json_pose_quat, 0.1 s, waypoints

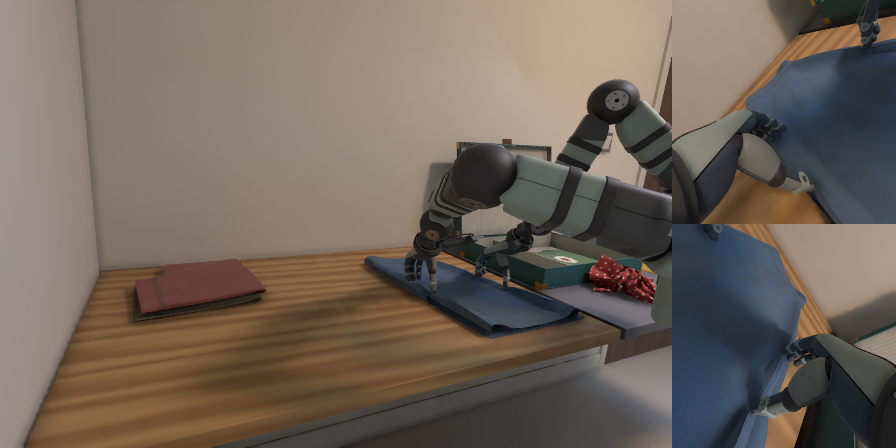R 466 -164 807, 0 1 -100, 96 -29 0, 72, tips 13 -3 104, 18 81 105, 4 81 105, -10 82 102. L 561 31 818, -9 -15 -98, -84 54 -1, 72, tips 13 3 104, 18 -81 105, 3 -81 105, -10 -82 102. Base. Camera 133 871 1156, 64 -74 -22, -75 -66 5
{"right": {"position": [0.466, -0.164, 0.807], "rotation": [0.003, -0.802, -0.597, -0.002], "gripper": 0.072, "thumb": [0.013, -0.003, 0.104], "index": [0.018, 0.081, 0.105], "middle": [0.004, 0.081, 0.105], "ring": [-0.010, 0.082, 0.102]}, "left": {"position": [0.561, 0.031, 0.818], "rotation": [0.076, 0.475, -0.876, 0.045], "gripper": 0.072, "thumb": [0.013, 0.003, 0.104], "index": [0.018, -0.081, 0.105], "middle": [0.003, -0.081, 0.105], "ring": [-0.010, -0.082, 0.102]}, "base": [0.000, 0.000, 0.000]}

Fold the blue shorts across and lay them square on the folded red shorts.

{"right": {"position": [0.465, -0.165, 0.798], "rotation": [0.003, -0.798, -0.603, -0.007], "index": [0.017, 0.082, 0.105], "middle": [0.004, 0.082, 0.105]}, "left": {"position": [0.561, 0.031, 0.807], "thumb": [0.013, 0.002, 0.104]}, "base": [0.000, 0.001, 0.000]}
